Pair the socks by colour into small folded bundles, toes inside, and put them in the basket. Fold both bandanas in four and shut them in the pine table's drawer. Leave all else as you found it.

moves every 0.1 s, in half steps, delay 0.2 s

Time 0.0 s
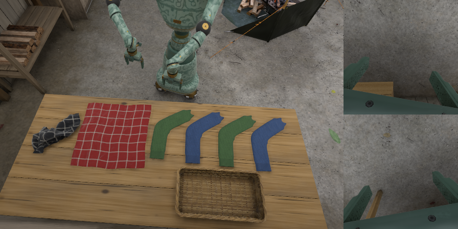C561 R434781508500600501595500469110e406692565 L504780460501600500595499470110e550698509

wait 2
R504500502500502498500 L500498500
R512500501499506494500
R518498502499510488500e496500504
R526496502499512484500e494498504
R532496501498516478500e495498506
R538494499498522474500e493500511
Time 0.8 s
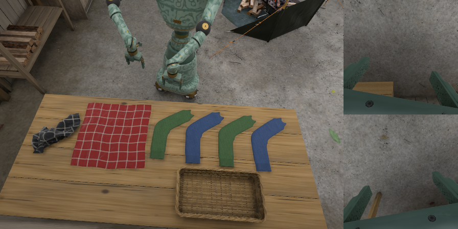C561 R437781508506600500593494464110e405692565 L504780460501600500595500470110e550698508

R544490498497526470500e493502511
R550486496497530466500e491502513 L500500502
R551480492499536462500e491500515
R551472486500542458500e489502517
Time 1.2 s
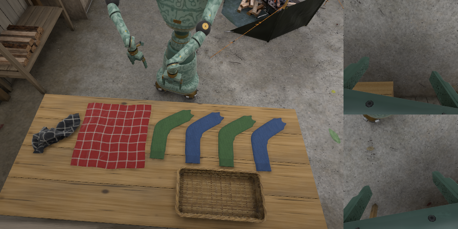C561 R446779508525597496583477449110e404692567 L504780460501600500595499470110e550698509

R548466480500546456500e489502517
R546458474502552452500e488502519
R539450467504558449500e488500521
R529444459506566447500e486500523
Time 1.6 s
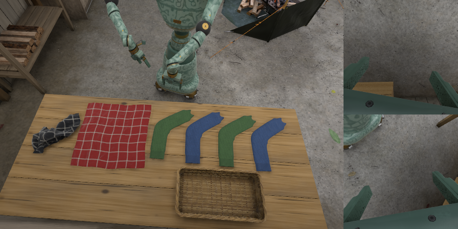C561 R456773504550585484553456428110e402692571 L504780460501600500595499470110e550698509

R514442453509570445500e486500523
R496442448511572445500e486502525
R477442444513578443500e486502527
R459446445517580442500e488500527
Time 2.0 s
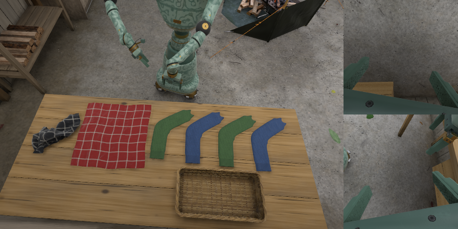C561 R461762495565565460495452413110e399692575 L504780460501600500595500470110e550699508

R439456447521584442500e488500527
R422466455523586442500e486500529
R407482468527588441500
R392496481529592443500
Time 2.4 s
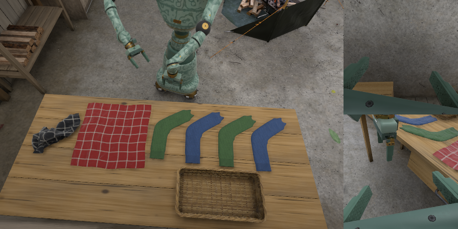C561 R453753484558548434438474426110e397692579 L504780460501600500595500470110e550698509

R387510498531590445500e488498529
R387524514534590447500e490498529
R392536529536588449500e492498525
R401538539536588451500
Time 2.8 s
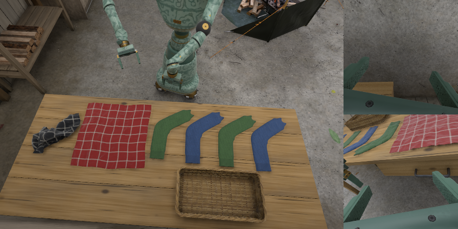C561 R431751480527547416404519480110e394691585 L504780460501600500595500470110e550699508

R415538543536586453500
R431530542536584457500
R453518534535578459500
R474504524531572461500
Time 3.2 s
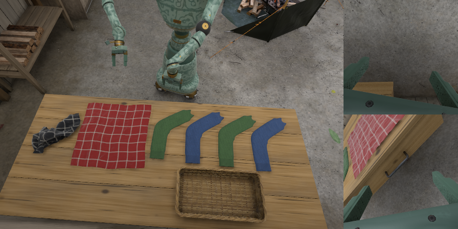C561 R410759487495565424425548546110e392690589 L504780460501600500595499470110e550698509

R493494515529568463500
R508480505527564468500
R524468498526556470500
R536458493526548472500
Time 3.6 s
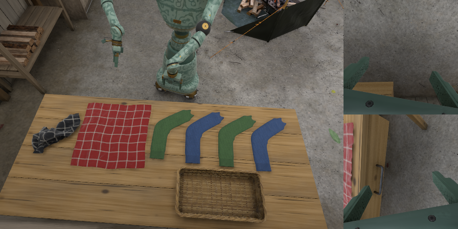C561 R403761493481584448476547585110e393688585 L504780460501600500595499470110e550698509

R542452492524542476500
R545446492522536478500
R548444494522530480500
R548444496521524482500
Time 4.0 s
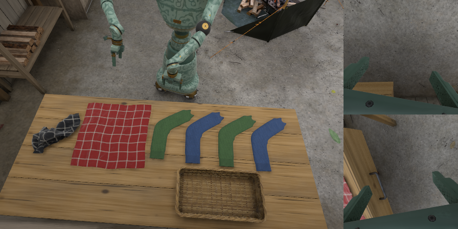C561 R411753492486595474522529593110e397684572 L504780460501600500595499470110e550698509

R546446498519520486500
R540452501517516488500
R534456501513512491500
R528462502511510493500
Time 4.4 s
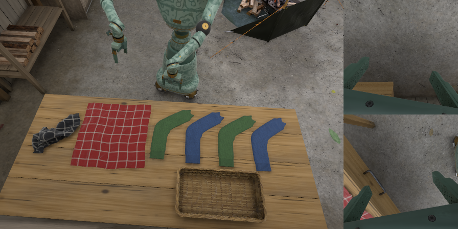C561 R419743491493599488538514591110e399679566 L504780460501600500595499470110e550698509

R524466502509506493500
R520474502508504495500
R514482503506504497500
R508490501e504502496
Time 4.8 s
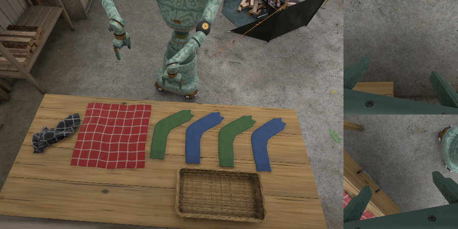C561 R425734492499600497546503589110e402675561 L504780460501600500595499470110e550698509

hold
hold
hold
L502496502500498500494
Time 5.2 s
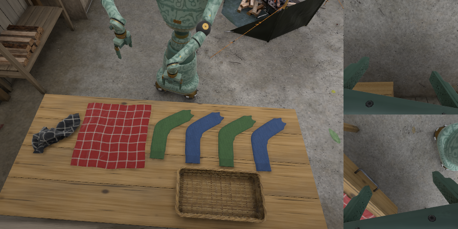C561 R427732492500600500547500588110e403674560 L504780460501600500595500470110e550699508

L506476505500494500500
L511454513500488500488
L518434519500480500500
L520424522500476500489
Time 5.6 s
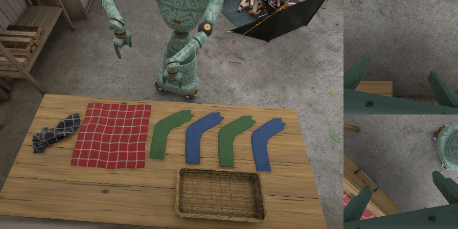C561 R427732492500600500547500588110e403674560 L505776461501600500597499474094e557699506

R500498502 L522412526500474500500
L522406528500472500488
L525402530502470500500
L525404530502470500491
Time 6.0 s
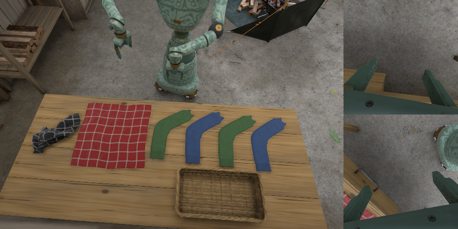C561 R427732492500600500547500588110e403674560 L509761465500600499599500490071e569697503

L522408526502472500500
L520418524502474500493
L518428523502478500500
L516442519502482500500
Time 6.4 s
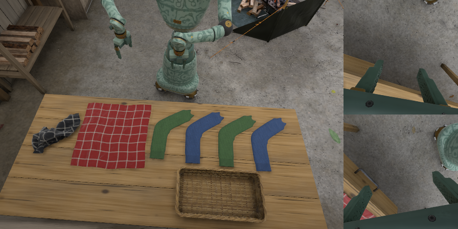C561 R427732492500600500547500588110e403674560 L514740471500600499599500512055e582687498

L509466509
L502486504
hold
hold
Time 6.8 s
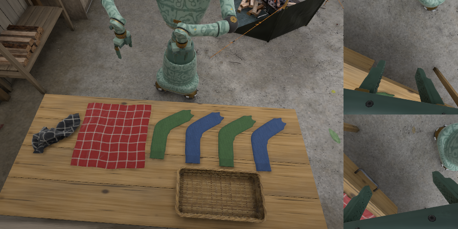C561 R427732492500600500547500588110e403674560 L516732474500600500598500520055e585682496

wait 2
R500498500
Re496504500 Le502498496
Re494508499 L500498502e503502492
R500498502e492510499 Le503506492
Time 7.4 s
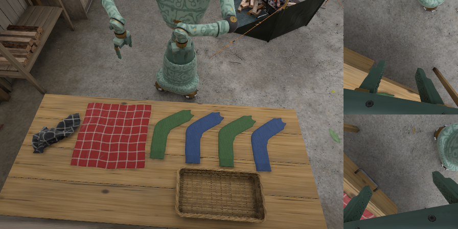C561 R427732492500600500547500588110e403674560 L516732474500600500598500520055e584682496

Re492510499 L500496500e503508492
Re492512497 Le501508490
Re492514497 Le503510490
Re492516497 Le503510488
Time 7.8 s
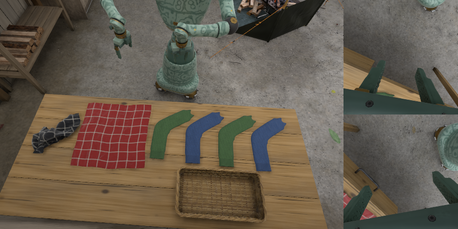C561 R427732492500600500547500588110e401677559 L516732474500600500598500520055e585683494

R500496500e490516495 Le503512486
Re490518495 Le503514486
Re490518495 Le503512486
Re490516495 L502496502e503512486
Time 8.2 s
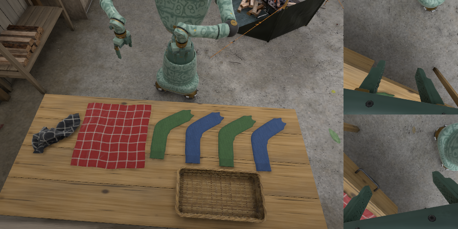C561 R427732492500600500547500588110e399679559 L516732474500600500598500520055e585685492

Re490518495 Le503512484
Re489518493 Le501512484
Re489518493 Le501512484
Re489518493 Le501512484
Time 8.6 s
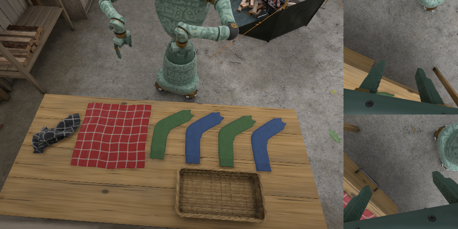C561 R427732492500600500547500588110e397684557 L516731474500600500598500520055e586688488

Re489518493 L500498502e501512484
Re489520493 Le499512484
Re491520493 Le499510486
Re491518493 L500500502e499510486
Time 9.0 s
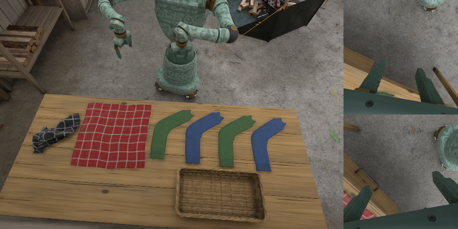C561 R427732492500600500547500588110e395687556 L516731474500600500598500520055e586690485

Re491516493 Le499510486
Re491518493 Le499512486
Re493518493 Le499512486
R500500502e493518493 Le499512488
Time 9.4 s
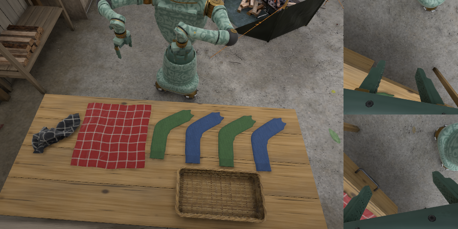C561 R427732492500600500547500588110e393692554 L516731474500600500598500520055e586693482

Re493516493 L500500502e499510490
Re496512494 Le499508492
Re496512494 Le499506494
Re498510496 Le499506494
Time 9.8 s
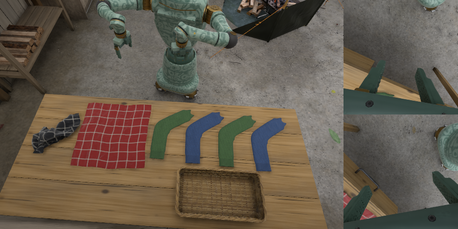C561 R427732492500600500547500588110e392695552 L516732473500600500598500521055e586695480

R502502502e498510496 Le499508494
L500502500
R500502500e498506498 Le500506496
hold
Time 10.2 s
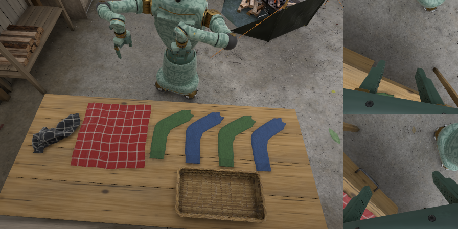C561 R427732492500600500547500588110e391696551 L516732473500600500598500521055e585696479

hold
hold
hold
hold
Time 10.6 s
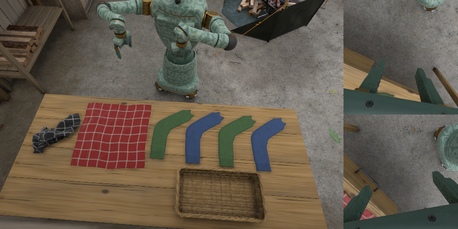C561 R427732492500600500547500588110e391697551 L516732473500600500598500521055e585697478

hold
hold
B501500500
B502500501
B503501501
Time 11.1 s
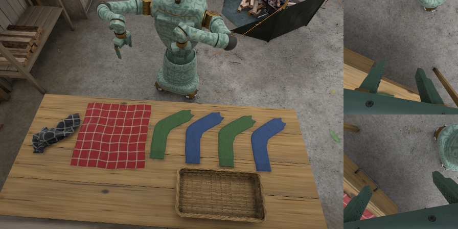C561 R427732492500600500547500588110e391697551 L516732473500600500598500521055e585697478

B504501501
B505501502
B506501502
B507502502
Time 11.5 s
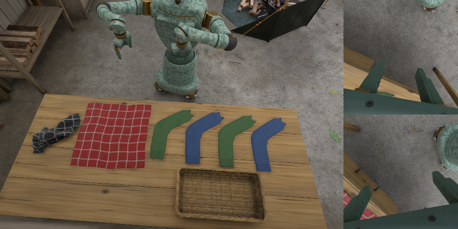C561 R427732490500600500547500588110e391697549 L516732472500600500598500521055e586697477

B508502503
B509502504
B510502504
B510502503
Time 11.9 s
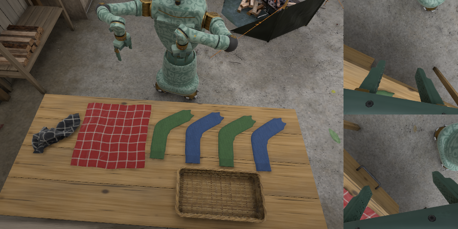C561 R428732486500600500546500589110e391697544 L517732469500600500598500522055e586697474

B511502503
B512503504
B513503505
B514503505
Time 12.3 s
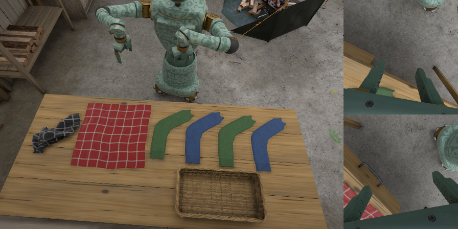C561 R428732481500600500545500589110e391697538 L518732464500600500597500523055e587697470

B515503505
B516504505
B516504506
B517504506
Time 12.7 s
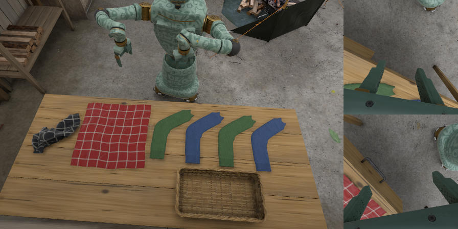C561 R430732474500600500544500590110e392697532 L519732459500600500597500524055e588697466

B518503506
B518504506
B519504506
B519504507
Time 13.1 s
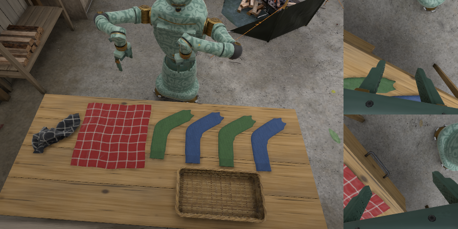C561 R431732465500600500543500590110e392697523 L521732452500600500597500526055e590697460

B520504507
B520505507
B521505507
B521505507
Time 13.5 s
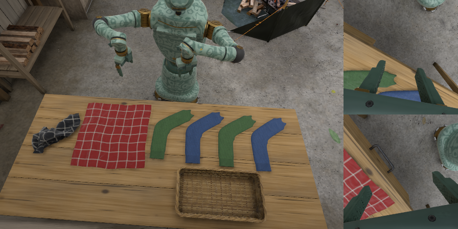C561 R433732455500600500541500591110e393697512 L523732443500600500596500527055e592697453

B521504507
B521504507
B522505508
B522505508
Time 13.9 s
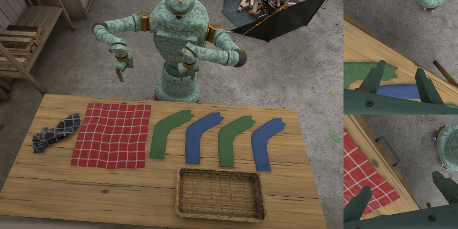C561 R435732444500600500539500592110e394697500 L525732434500600500596500529055e594697445

B522505508
B522505508
B523505507
B523505507
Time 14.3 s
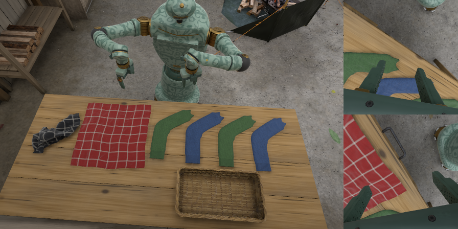C561 R438732432500600500537500593110e396697485 L529732424500600500595500532055e597697436

B522505508
B522505508
B522505508
B523505508
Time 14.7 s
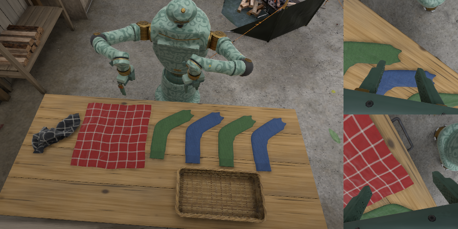C561 R441732421500600500535500594110e397697475 L531732415500600500594500534055e600697430

B522505507
B522505507
B521504507
L502498502 B521504508
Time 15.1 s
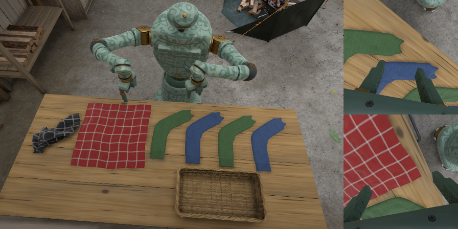C561 R445732409500600500532500595110e400697460 L535732405500600500593500536055e603697420

B520505507
B520505507
B520504507
B519504507
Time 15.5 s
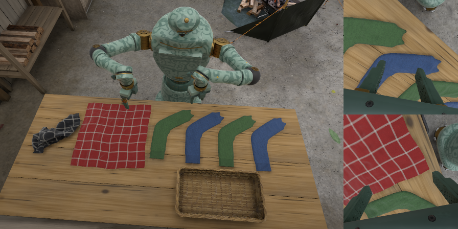C561 R447732400500600500531500595110e401697451 L538732398500600500593500538055e606697415

B519504506
B518504506
B518504506
B517504506
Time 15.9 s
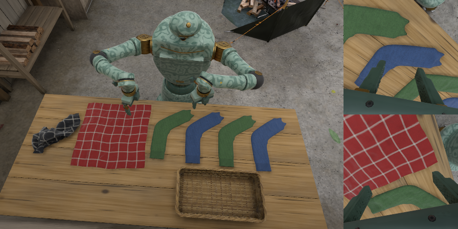C561 R451732390500600500529500596110e404697441 L541732389500600500592500540055e608697408

B516504506
B515503506
B515503505
B514503505
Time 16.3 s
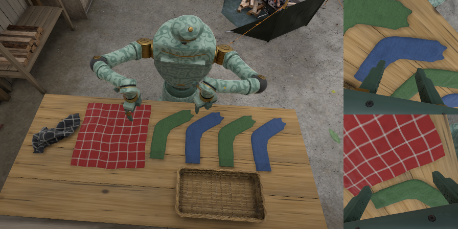C561 R454732380500600500527500596110e406697429 L545732382500600500591500541055e612697401

B514503504
B512503504
B511503504
B511502504
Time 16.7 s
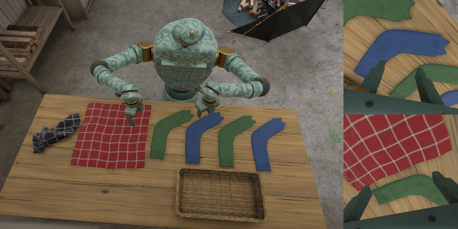C561 R456732374500600500526500597110e408697423 L547732377500600500591500542055e613697397

B510502503
B509502503
B508502503
B507501503
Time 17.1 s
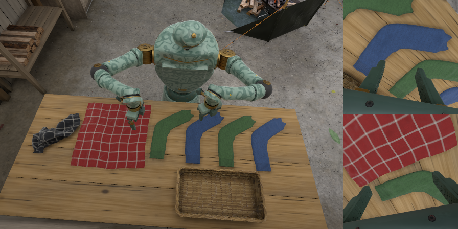C561 R458732368500600500525500597110e409697417 L549732372500600500590500544055e616697393

B507501502
L498496510498500500500 B506501502
B504501501
B503500501
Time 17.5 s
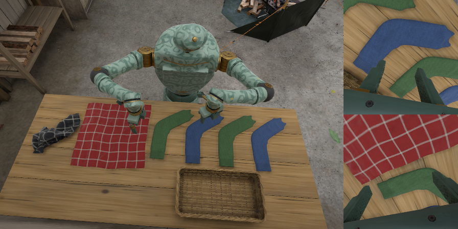C561 R460732364500600500524500597110e410697414 L550732368500600501590500544055e617696391

hold
hold
hold
R502502502500500500495 L499502506
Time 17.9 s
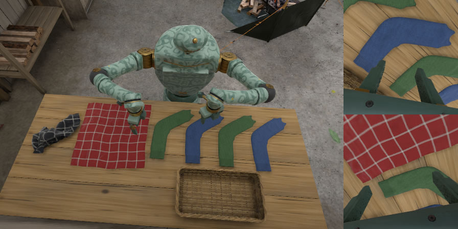C561 R460732363500600500524500597110e410696413 L551732368500600500590500544055e617696391

R509514493 L491514515e495508495
R517530483500498500490 L483530528e493506495
R526542476500496500500 L475542538e491504494
R531548471500496500491 L470548544500500500503e485506491
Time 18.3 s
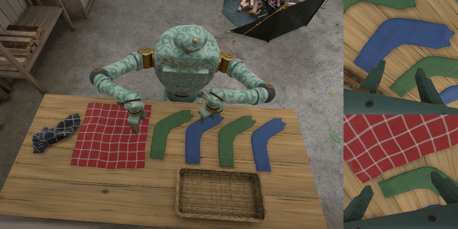C561 R461734362500600500524500597098e411698411 L550734370500600500590500544055e617696391

R534554465498496500500 L465554549e480522485
R537560462498494500491 L462560555e475534480
R539564460498494500500 L460566558e473524481
R540564458498494500491 L460566558e465520482
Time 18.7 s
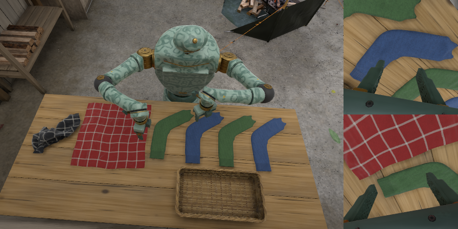C561 R468744355500600500520500598080e417706404 L543744379500600500590500544058e614698389

R539564460 L462562556
R539564460498496500493 L462562556
R537558464498496500500 L465558553e458528483
R532550469498496500495 L468552547e460518487
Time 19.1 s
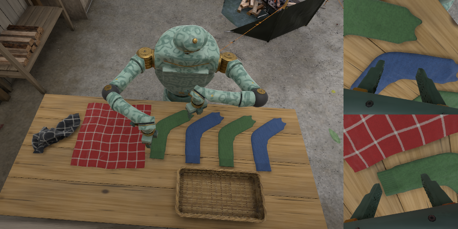C561 R476758346499600500517500599064e427715397 L535758391500600500590500544058e605701385

R527542474498496500500 L473544540e463518490
R522536477498496500500 L478536533
R514522488 L486520520
hold
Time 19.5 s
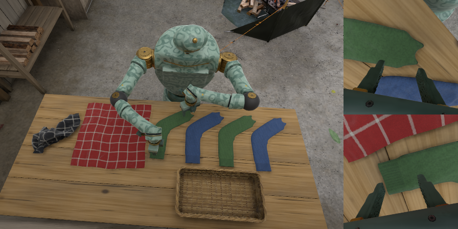C561 R482768339500600500514500599060e435721394 L528768400500600500590500544058e597703383

L499500504
hold
hold
hold
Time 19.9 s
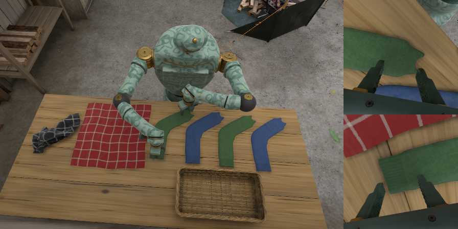C561 R484770338500600500513500599060e435722394 L527770401500600500590500544058e596704382

hold
R499498504
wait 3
R499506504 L498506502
R499512506 L496514499
R499520506 L494522499500502500500
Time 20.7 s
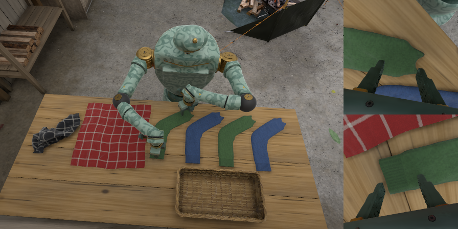C561 R483770338500600500513500599060e435722394 L527770401500600500590500544058e596704382

R499522506 L494524499500504500500
R499526506 L494526499500504500500
R499524506 L494524499500504500500
R499522506 L494522499500504500500
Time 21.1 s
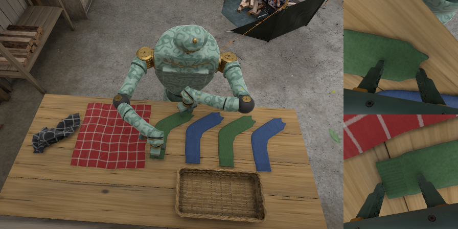C561 R483774339500600500513500599060e435724394 L526775401500600500590500543058e595707382

R501516506 L496518499
R499508506
R499502504
L500500502
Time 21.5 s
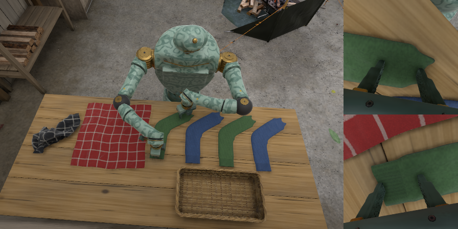C561 R483779339500600500513500599060e434727395 L525779400500600501591499541058e593711381

hold
R499500504502500498500
R499504504 L500504502498502500500
R500508502 L500508502
R500510502 L500510502
